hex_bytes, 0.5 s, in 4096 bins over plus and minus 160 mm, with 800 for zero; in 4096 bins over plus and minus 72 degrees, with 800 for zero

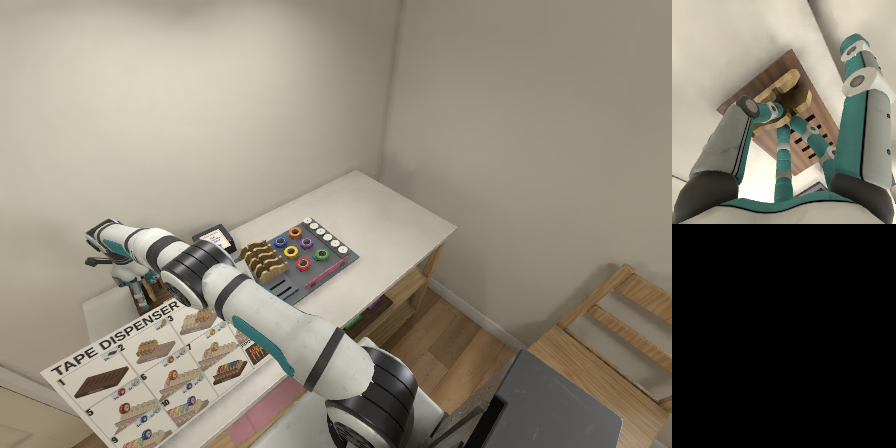R -629 743 531, -18 97 15, 74 3 68, 16, tips 0 -16 146, 92 -30 144, 9 13 146, -10 13 146, -91 -30 144. Base. Camera 1599, 0 68 74, 100 0 0

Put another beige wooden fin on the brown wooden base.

7D696851482F7F872BE488008008008B77C17908008008008077FA80C7577CE79D800800800
